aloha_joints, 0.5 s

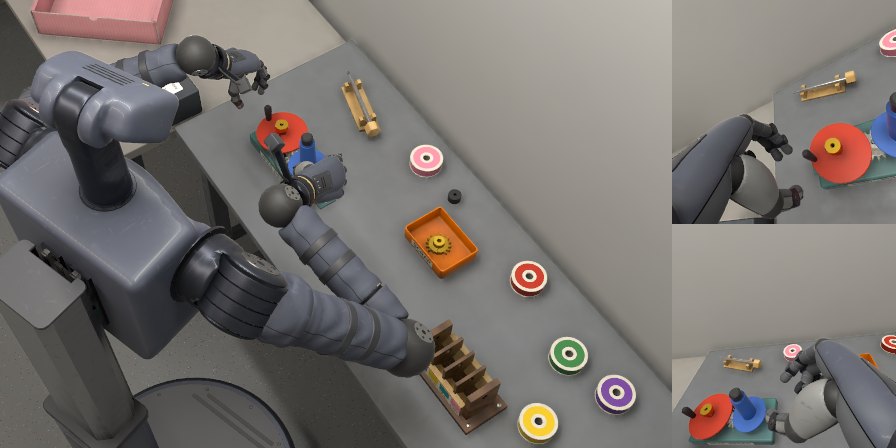R joints 36 36 -66 137 -3 -89 125, 453 -43 238, 41 60 -69, 83 -55 1, 22, tips 15 21 124, 15 72 125, 6 43 74, -10 40 66, -21 39 60. L joints 32 39 -38 112 28 -81 41, 545 205 165, 0 0 -100, -100 4 0, 38, tips 15 -20 124, 24 -74 126, 6 -74 125, -10 -40 65, -22 -39 59. Torso joints 816. Base. Camera -386 -749 1732, 43 33 -84, 62 -79 0
[0.554, 0.688, -0.659, 1.951, 0.481, -1.411, 0.718, 0.40, 0.015, -0.020, 0.124, 0.024, -0.074, 0.126, 0.006, -0.074, 0.125, -0.010, -0.040, 0.065, -0.022, -0.039, 0.059, 0.624, 0.628, -1.159, 2.396, -0.059, -1.551, 2.173, 0.23, 0.015, 0.021, 0.124, 0.015, 0.072, 0.125, 0.006, 0.043, 0.074, -0.010, 0.040, 0.066, -0.021, 0.039, 0.060, 0.816, 0.000, 0.000, 0.000]

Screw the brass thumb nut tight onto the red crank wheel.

[0.552, 0.703, -0.649, 1.963, 0.497, -1.417, 0.715, 0.40, 0.016, -0.021, 0.124, 0.024, -0.073, 0.126, 0.006, -0.074, 0.125, -0.010, -0.040, 0.066, -0.021, -0.039, 0.059, 0.624, 0.628, -1.159, 2.396, -0.059, -1.552, 2.173, 0.23, 0.015, 0.021, 0.124, 0.015, 0.072, 0.125, 0.006, 0.044, 0.074, -0.010, 0.040, 0.066, -0.021, 0.039, 0.060, 0.816, 0.000, 0.000, 0.000]
